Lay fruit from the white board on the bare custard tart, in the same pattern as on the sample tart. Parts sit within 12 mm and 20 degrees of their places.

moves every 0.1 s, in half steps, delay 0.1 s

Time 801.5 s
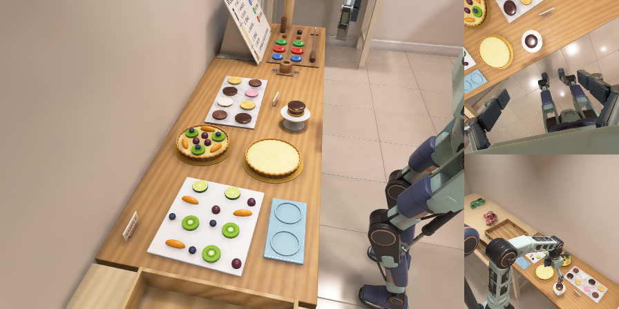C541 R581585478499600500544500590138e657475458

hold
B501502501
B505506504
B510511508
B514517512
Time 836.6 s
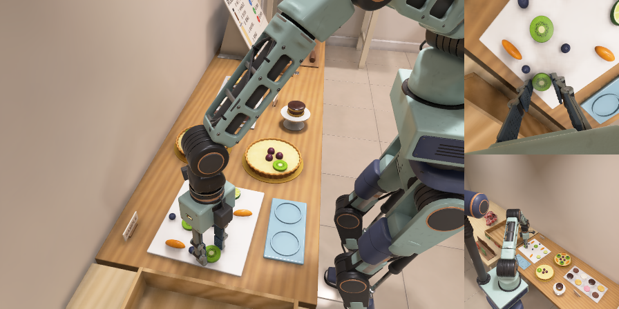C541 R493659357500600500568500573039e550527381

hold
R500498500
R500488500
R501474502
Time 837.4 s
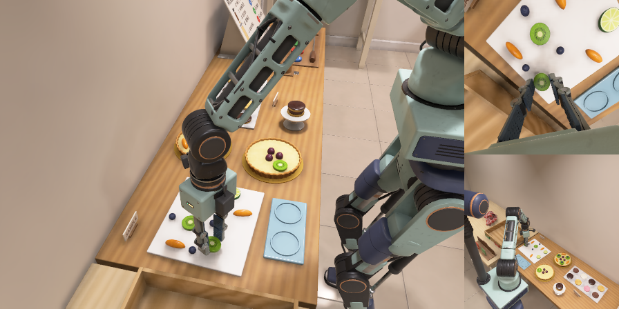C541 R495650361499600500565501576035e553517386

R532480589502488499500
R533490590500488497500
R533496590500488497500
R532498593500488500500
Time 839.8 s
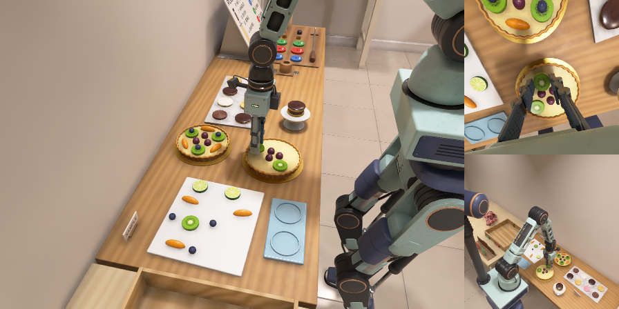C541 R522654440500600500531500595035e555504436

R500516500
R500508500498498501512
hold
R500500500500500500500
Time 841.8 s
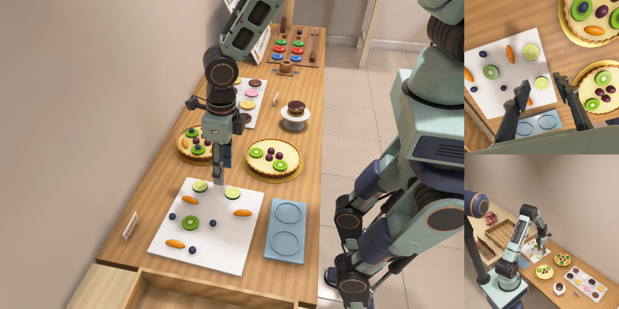C541 R496646402500600500530500595054e550510411

R449508426
R449512426
R454518435
R461520444
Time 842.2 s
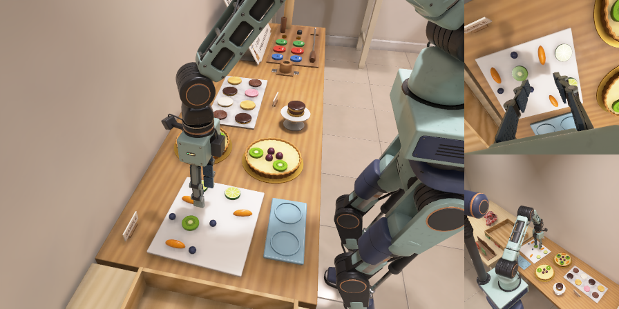C541 R485648386500600500530500595054e545520402

R473520460
R482516476
R492510489
hold
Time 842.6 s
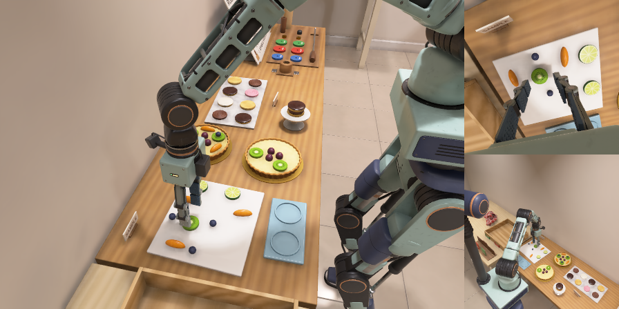C541 R480652378500600500530500595054e543526398

hold
hold
R498516501
R498530501
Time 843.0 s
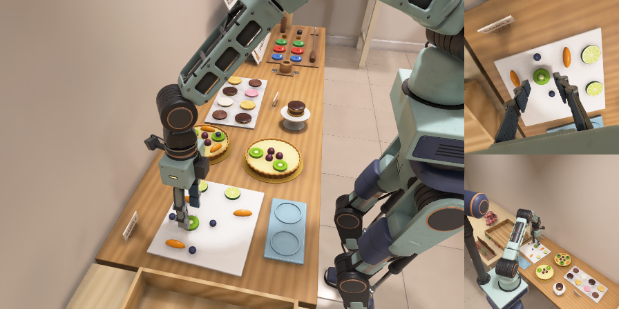C541 R480652378500600500530501595054e543527398

R498532501
R498524501
R500516500
R500508500
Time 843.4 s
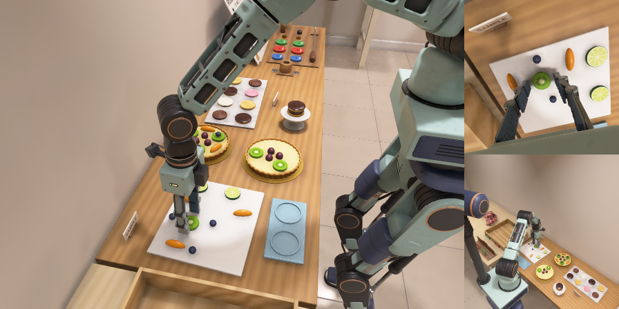C541 R480659379500600500530500595054e541531398

hold
hold
R500500500500500500480
hold
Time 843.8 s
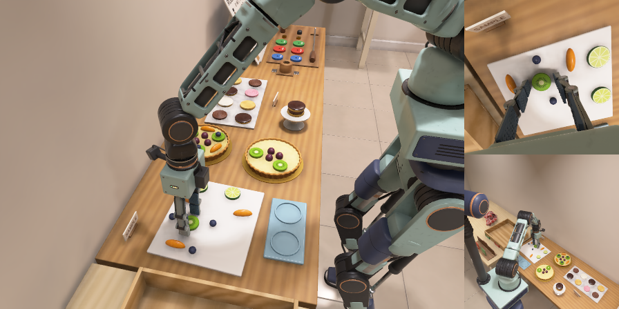C541 R479659379500600500530500595054e541531398

hold
hold
hold
hold
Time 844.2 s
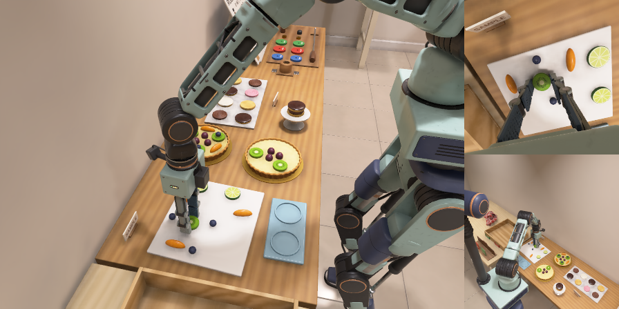C541 R479659379500600500530500595037e541531398

R500498500
R500488500
R501474502
R509458508500492500500
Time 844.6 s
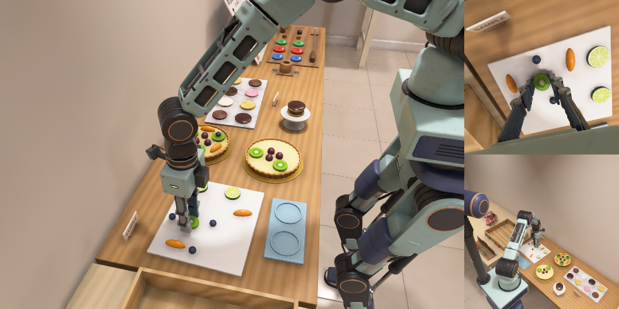C541 R480658379500600500530500595035e542529398

R521450522500484500500
R540454543500478500500
R556466561502474499500
R567480572502474499500
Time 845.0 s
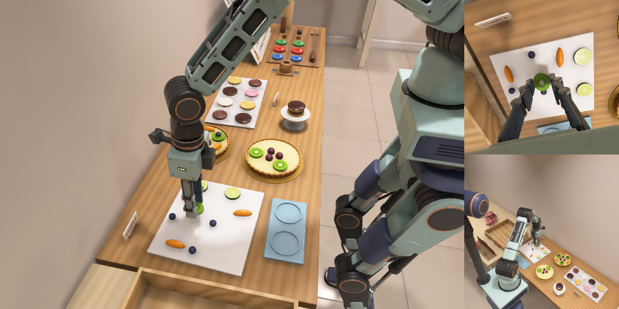C541 R486648385499600500518500598035e547516405

R571490574499472498500
R572496576499472498500
R572498579500474497500
R572500576500474497500
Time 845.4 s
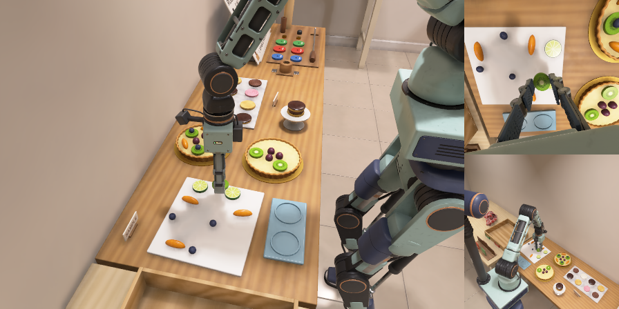C541 R501646402499600500497500600035e553505416

R572500576502472499500
R572500576500472500500
R572500576499474498500
R570502577500474497500
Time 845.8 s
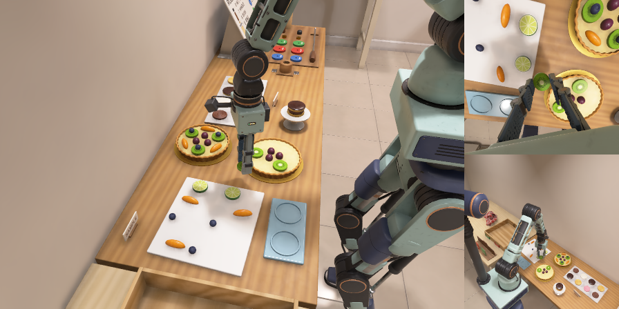C541 R519646421499600500474500597035e559499428

R569502576502472499500
R571504574500472500500
R568504571499474498500
R560508563500474497500
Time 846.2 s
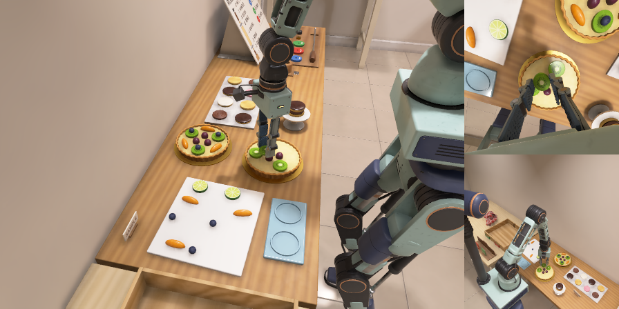C541 R532647436499600500457500590035e565496440

R548508551502474499500
R535508536502478499500
R522508526500484500500
R512504513500492500500
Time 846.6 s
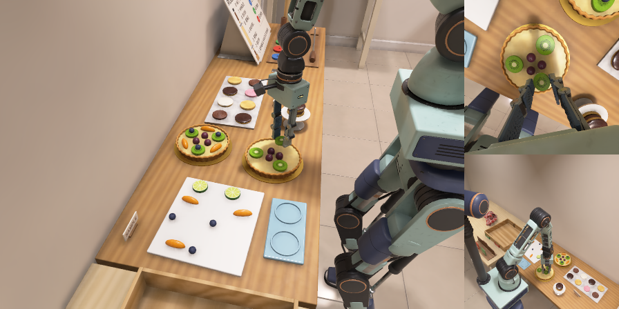C541 R542649446500600500440500580035e567496447

hold
R499500498502500499500
hold
hold
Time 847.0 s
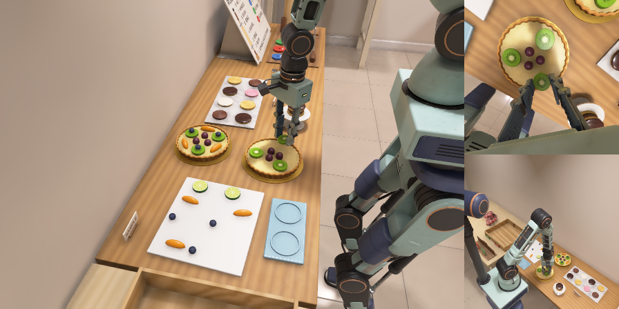C541 R542649447500600500439500580035e567496447

R500514503
R500528503
R500532503
R501524502
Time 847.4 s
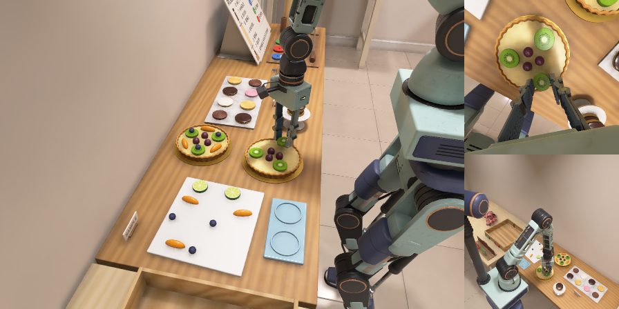C541 R542653447500600500440500580035e563499447

R502514499
R500508500500500500511
hold
hold
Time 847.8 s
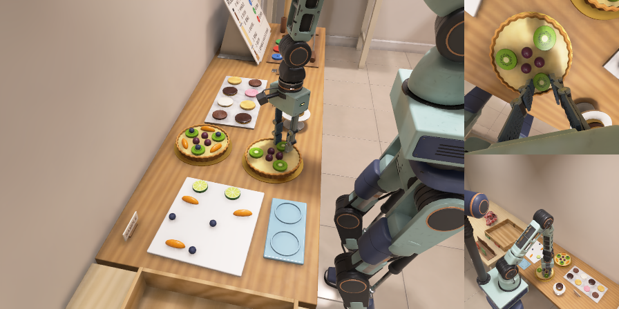C541 R542656447500600500440500580042e561501447

hold
R499498498
R500488500
R499474496
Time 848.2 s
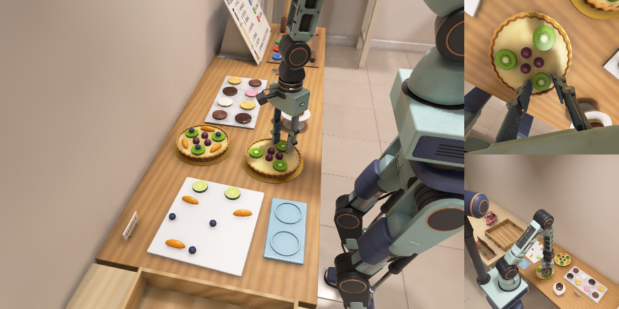C541 R542654447500600500440500580046e562500447

R491464482500506500500
R481460464500514500483
R470470440500520500500
R460480423500522500500
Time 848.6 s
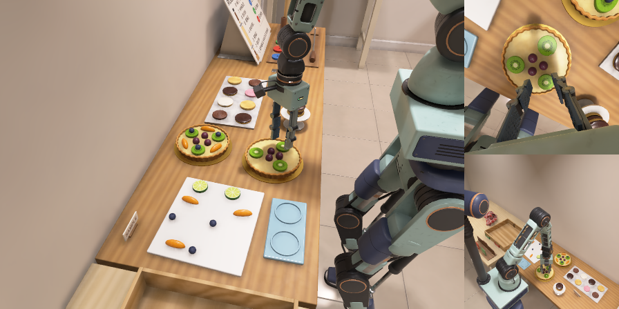C541 R538648440500600500447500585038e566495441

R455490414500524500500
R455498414500524500500
R454500412500524500500
R454500412500524500500
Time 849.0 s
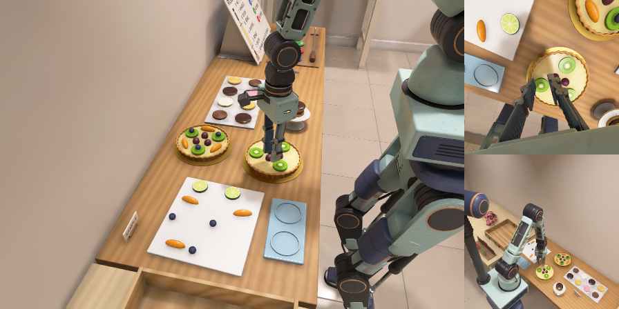C541 R529646420500600500463500593029e562496427

R455502414500524500500e480516450
R455506414498524501500e480520450
R454510415498524501500e481524444
R456514415500524500500e480528443
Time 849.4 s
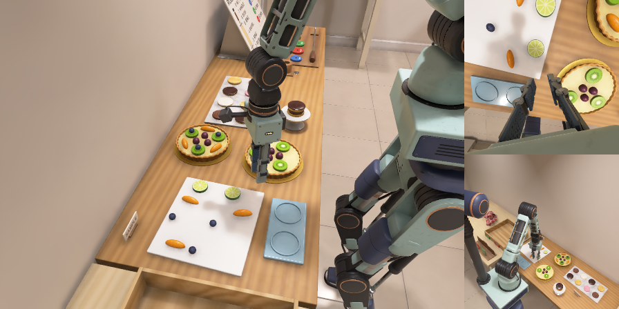C541 R519647402500600500481500598029e557500414

R461518424500524500500
R468520441500522503500
R478520461500520503500
R486518475498516501500
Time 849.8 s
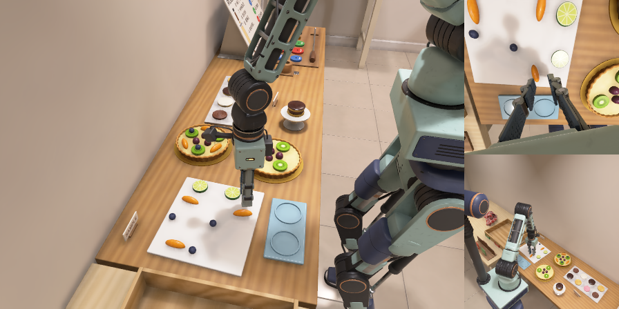C541 R512651388500600500498500600029e554507404

R493512488
hold
hold
hold
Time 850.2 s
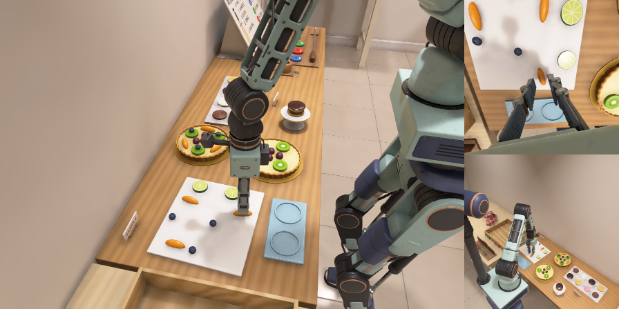C541 R511653386500600500501500600029e553508403

hold
R498514501500498500500
R498528501500496500500
R500532500
R500524500
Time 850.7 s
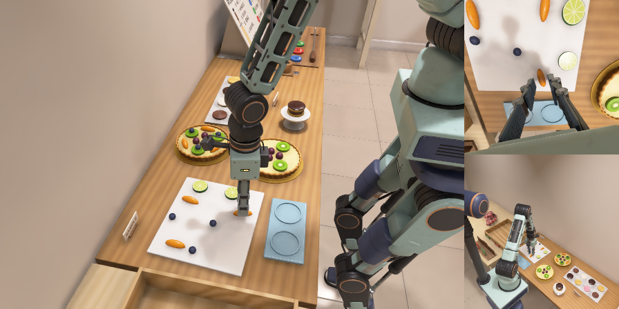C541 R511657386500600500500500600029e550511403

R500516500
R500508500
hold
hold
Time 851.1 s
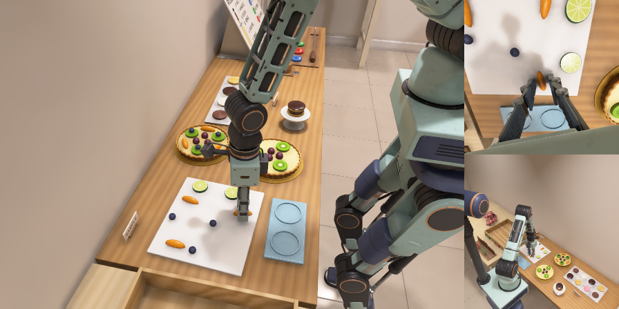C541 R511660386500600500499500600029e549513402

R500500500500500500484
hold
hold
hold
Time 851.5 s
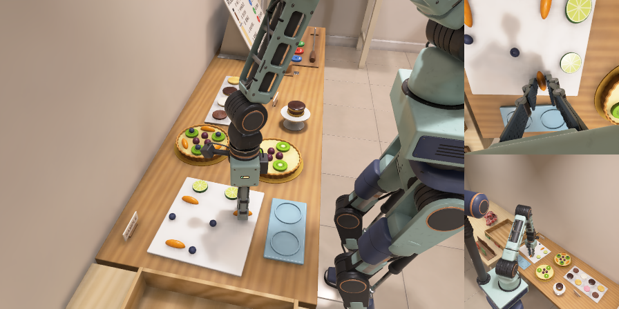C541 R511660386500600500499500600016e549513402

hold
hold
R500494500
R500482500
R503466508500498500500
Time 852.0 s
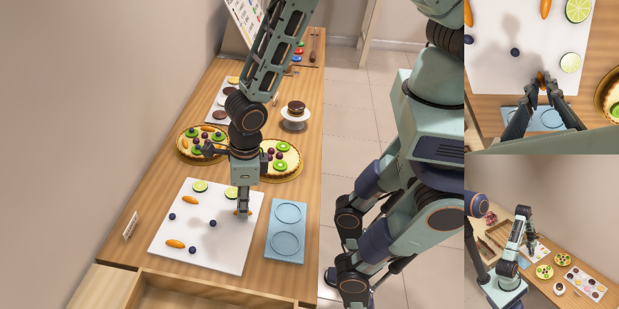C541 R511658386500600500499500600016e550512402

R504450519500494500500
R511450542500492500500
R519458566500490500500
R528472584502488499500
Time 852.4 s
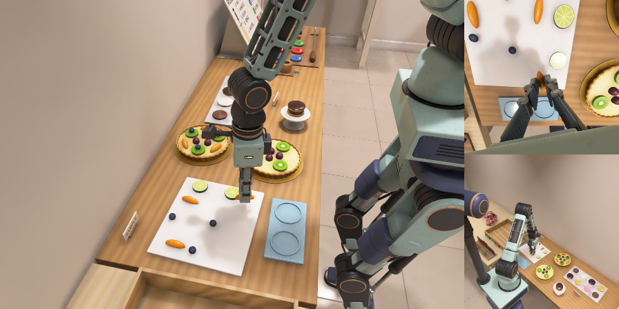C541 R514648395499600500494500600016e556503410

R530486593502488499500
R528496594499490498500
R528498594499490498500
R527498592500488500500
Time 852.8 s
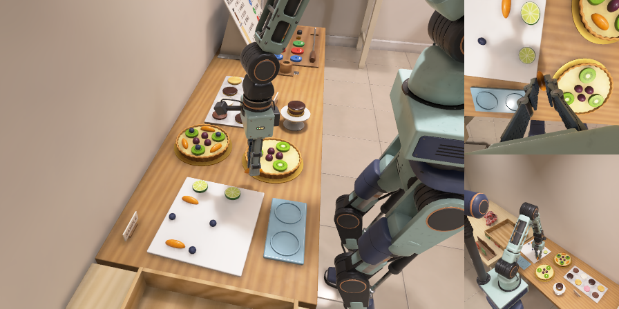C541 R520646416500600500485500599016e559499424

R528500594502488499500
R529504596502488499500
R528506594500490500500
R526506588500490500500
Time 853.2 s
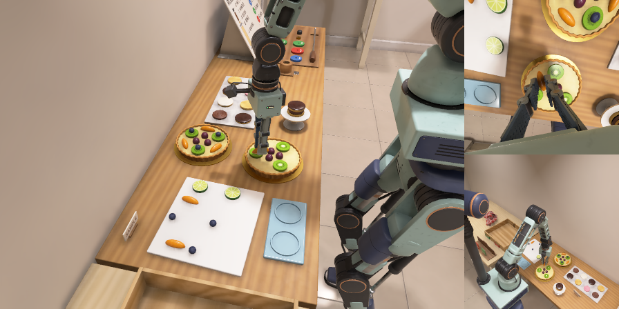C541 R526647439500600500476500597016e562498438

R524508575500488500500
R518512557502490499500
R512512539502492499500
R507508522
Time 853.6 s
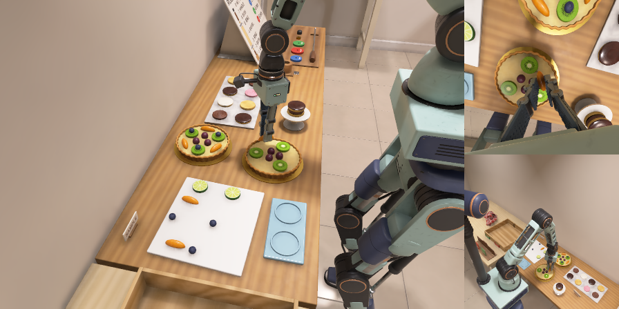C541 R529649450500600500469500595016e564499447

R503504510500498500500
R501500502
hold
hold
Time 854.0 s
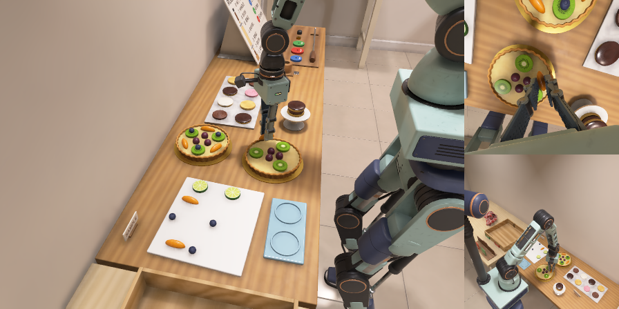C541 R530649451500600500468500595016e564499448

hold
R500516500
R498530501
R497532500
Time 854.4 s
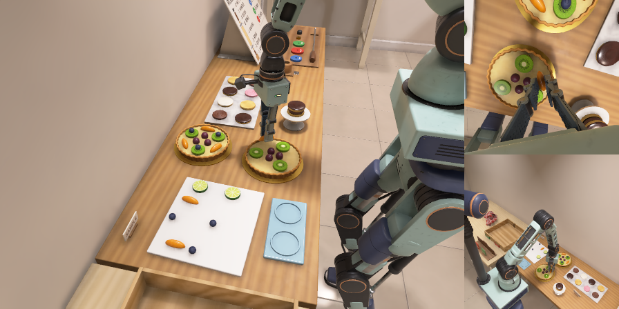C541 R530653451500600500468500595016e561502448

R499524498501500502500
R502516499
R500508500500500500506
hold
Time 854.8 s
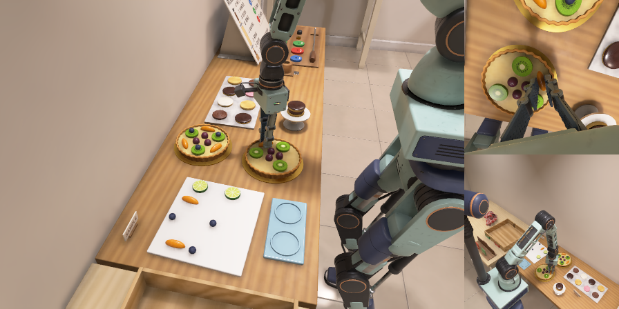C541 R530656450500600500468500595016e559504448

hold
hold
R500500500
R500488500
R497476500
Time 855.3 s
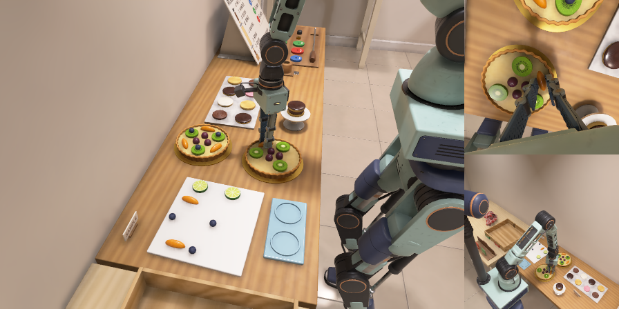C541 R530656450500600500468500595022e559504448

R486464488500506500500
R471460472500514500507
R454466455500520500500
R442480443500522500500
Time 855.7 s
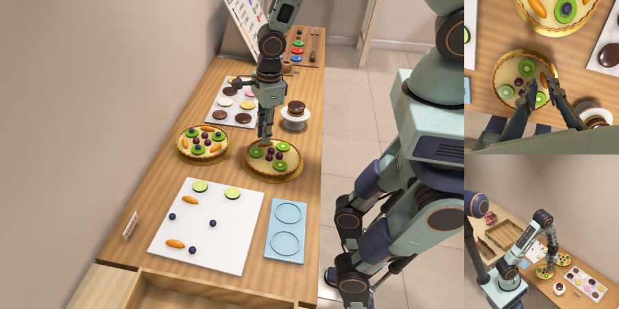C541 R525648446500600500475500597028e562499443

R435490436500522500500
R435496434500522500500
R435500434500524500500
R436502435500524500500
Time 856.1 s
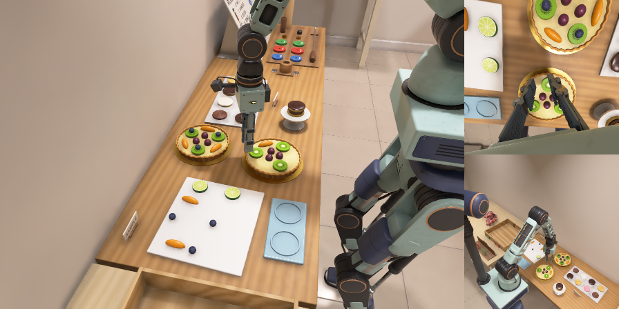C541 R512646432500600500492500600029e556502432

R434502435501522502500
R434502435501522502500
R435504436500524500500
R435506436498524501500
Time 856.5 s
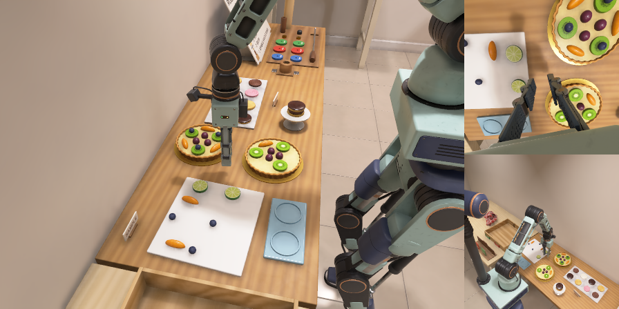C541 R496647416501600500512500599029e550509422

R435510436500522503500
R438512437501522502500
R444518442501522502500
R452522453500522503500
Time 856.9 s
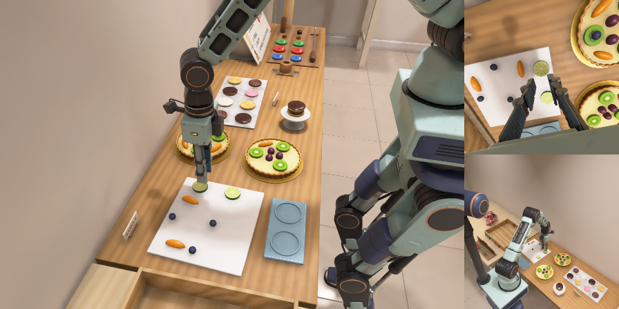C541 R484649404501600500527500596029e544519412

R466520468500520503500
R480516480500514500500
R490510490500508500500
hold
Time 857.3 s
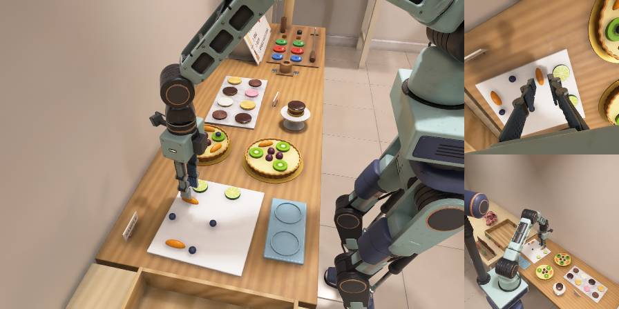C541 R478653397501600500539499592029e541525408

R500500500500500503500
hold
hold
R500514500
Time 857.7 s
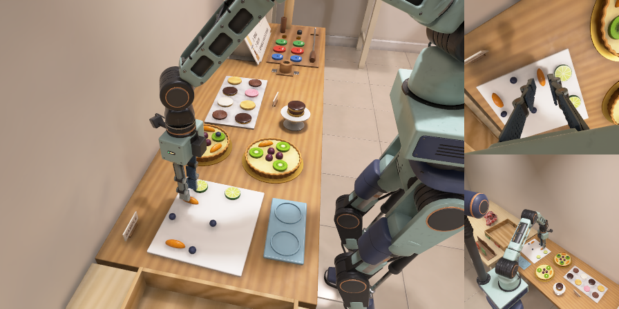C541 R477653397500600500540500592029e541525408

R500528500500498500500
R500530500
R500524500
R500514500
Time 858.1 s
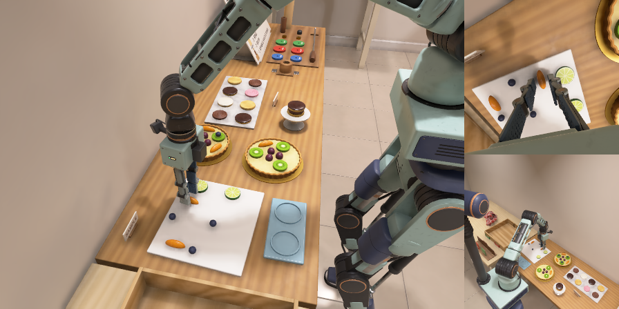C541 R477658397500600500539500592029e540528407

R502510499
hold
hold
hold
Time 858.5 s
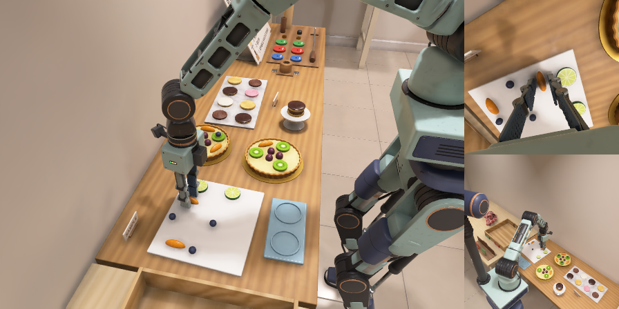C541 R478660397500600500539500592029e539529407

R500500500500500500485
hold
hold
hold
hold
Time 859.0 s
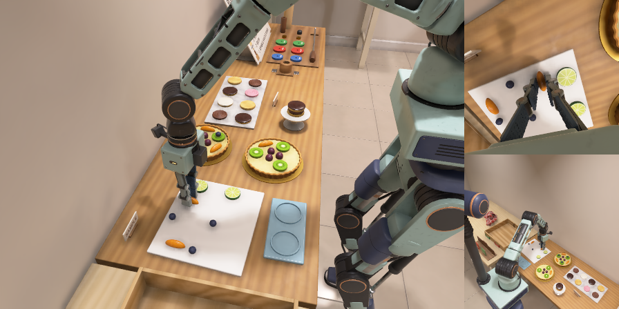C541 R478660397500600500539500592017e539529407

hold
R500492500
R498480501
R505466504500502500500
R516452511500506500500
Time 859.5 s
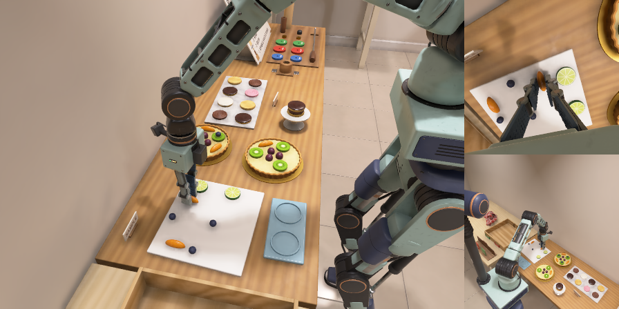C541 R478657397500600500539500592017e541526408

R535448524500510500500
R559458538499512498500
R576472548499514498500
R582484553500514500500
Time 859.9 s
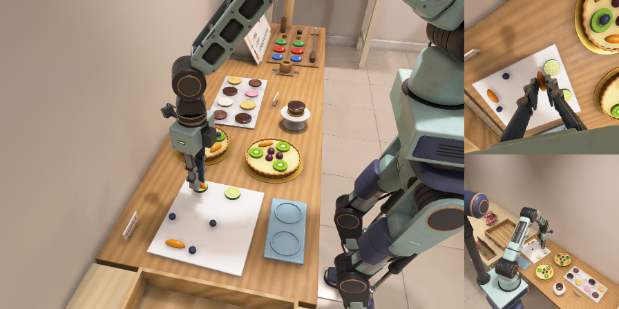C541 R487647403500600500546500589017e548512411

R584494552502514499500
R585498554500514497500
R584502555499512498500
R585504556500514500500
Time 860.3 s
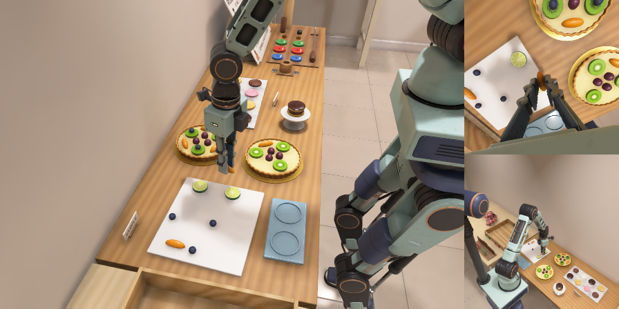C541 R505646415499600500555501584017e555503417

R580506550502514499500
R568508541500514497500
R551512532500512497500
R534512522502510499500
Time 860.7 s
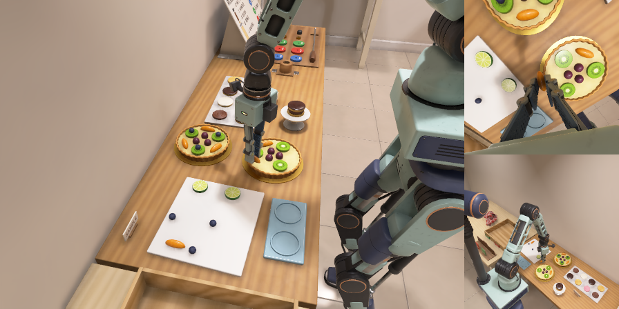C541 R521648425499600500563501577017e558499423

R520508513502506499500
hold
R501502502
hold
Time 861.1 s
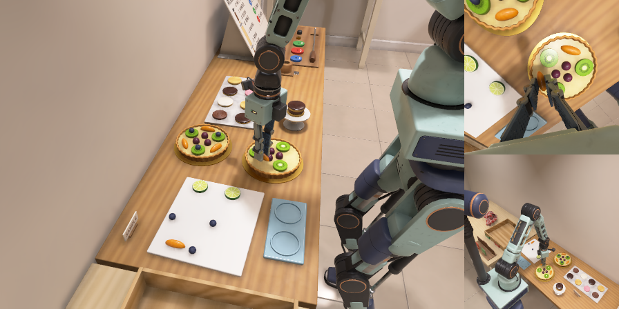C541 R525649428500600500566500575017e558499423

hold
R502514499
R503528498
R502530496
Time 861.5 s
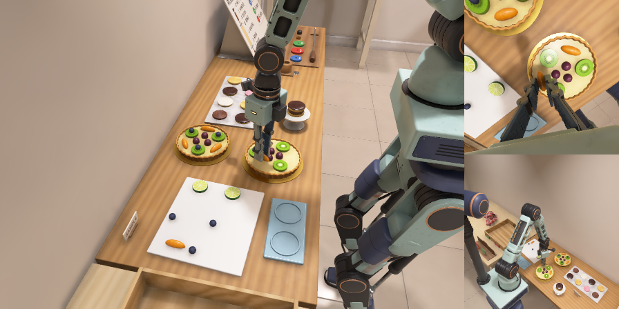C541 R525652428500600500566500575017e556501423

R502526499
R500516500
R500508500498500501505
hold
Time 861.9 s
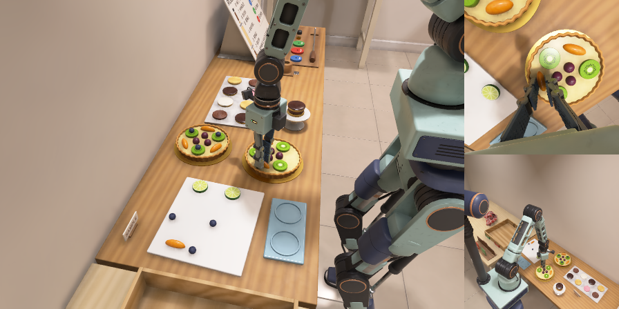C541 R525656427500600500566500575017e554504424

hold
hold
hold
R498488501
